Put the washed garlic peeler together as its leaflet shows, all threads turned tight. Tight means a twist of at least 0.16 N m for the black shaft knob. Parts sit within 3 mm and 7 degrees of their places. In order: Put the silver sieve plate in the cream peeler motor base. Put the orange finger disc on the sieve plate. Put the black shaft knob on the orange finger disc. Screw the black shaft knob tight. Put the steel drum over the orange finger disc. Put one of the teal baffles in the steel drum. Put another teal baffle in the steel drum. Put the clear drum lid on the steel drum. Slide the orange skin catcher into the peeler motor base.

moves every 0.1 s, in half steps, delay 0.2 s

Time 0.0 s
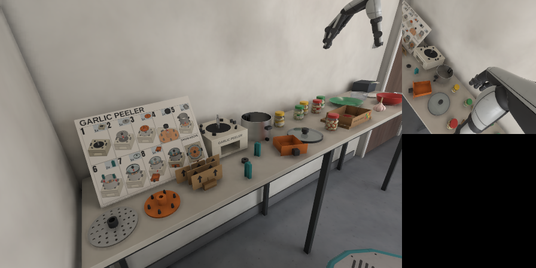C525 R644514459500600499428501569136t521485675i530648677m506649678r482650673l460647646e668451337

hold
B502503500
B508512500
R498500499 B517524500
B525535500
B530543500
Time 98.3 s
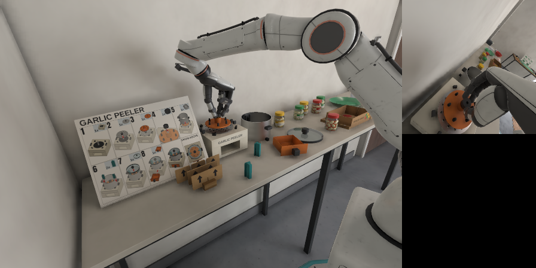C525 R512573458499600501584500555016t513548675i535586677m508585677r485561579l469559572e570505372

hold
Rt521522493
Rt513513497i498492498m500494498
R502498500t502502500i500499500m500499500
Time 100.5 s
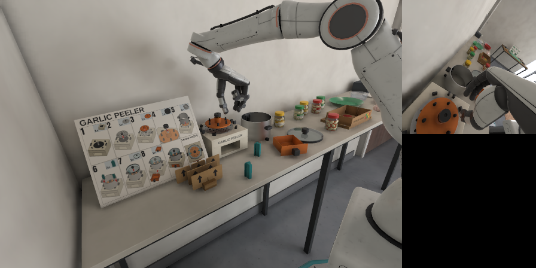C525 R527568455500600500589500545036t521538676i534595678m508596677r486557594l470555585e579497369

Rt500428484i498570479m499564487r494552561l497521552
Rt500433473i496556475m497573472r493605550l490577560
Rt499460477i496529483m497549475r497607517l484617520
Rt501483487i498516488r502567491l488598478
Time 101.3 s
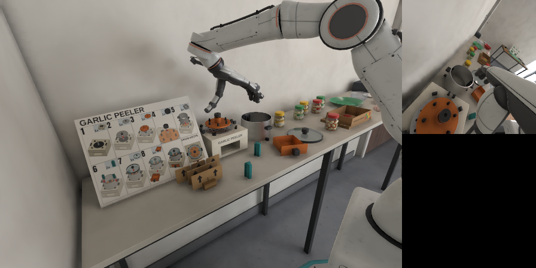C525 R527568455500600500589500545136t521449652i530683649m506683650r482676649l455674623e579497369

R523498517t499508505i500492509m500492509r500491509l503492509
R545500534t500511511i500487513m500488513r500488512l503489512
R568504552t500512512i500486513m500487512r500488511l502491509
R579506565500498500500t500510508i500487511m500487511r500489510l501492508
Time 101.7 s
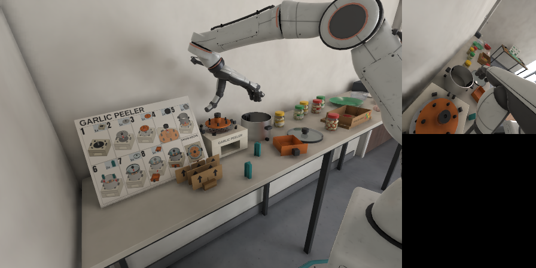C525 R529568456500600500589500545136t521450651i530682651m505682653r482681649l458674623e579497370

R587514570t500510506i500494505m500494505r500495504l501499502
R584522568m500498501r500496503l500497503
R583534564t500498499i500497501m500500499l500498502
R578542561502498500500t500491495i500498502m500498502r500499501
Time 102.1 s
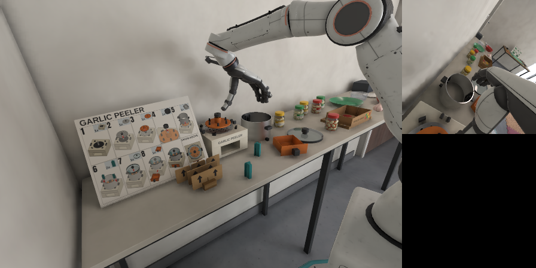C525 R545570469500600499589501546136t521464664i530666666m506666667r482667661l460664633e586496373

R556542544t500497498m500498502r500499501
R533538525t500502500
R512522507t500505502
R504508501t500505502i500500499
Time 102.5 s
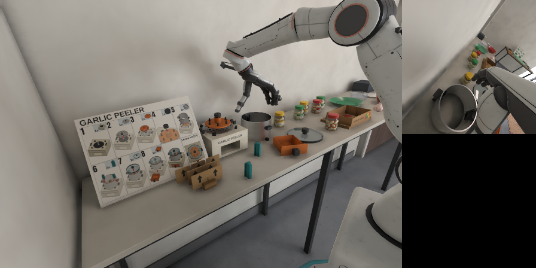C525 R560579482499600498588502547136t521462662i530664667m506665668r482666663l460662635e590497378

Rt500505502i500497501m500498501
Rt500501500i500500499m500499500
R500500498t500501501i500498501m500498501r500498502l500498502
R500514500502500500500t500501502i501500500m500499500
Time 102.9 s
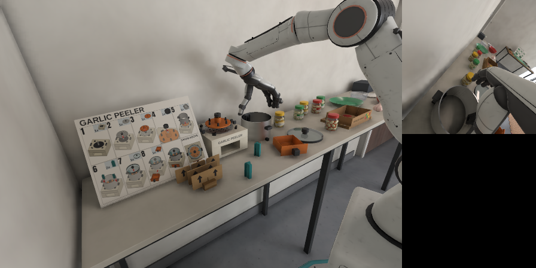C525 R562582484500600499588501547136t521469665i530663667m506664668r483665663l460662635e590497379

R500530500t500508504i500496502m500498501
R500538500t500502501i500500501m500499501
R500536500t500505502i499498501m500499501
R500530500t500496499i500501500m500500501
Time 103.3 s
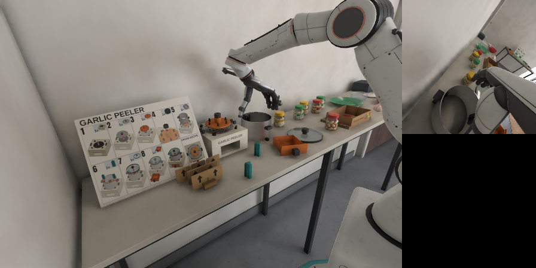C525 R562586484500600500588500547136t521472667i530662668m506663669r483663665l460660637e590498380

R501526498t500497499
R501524498
R502518500
R502508500
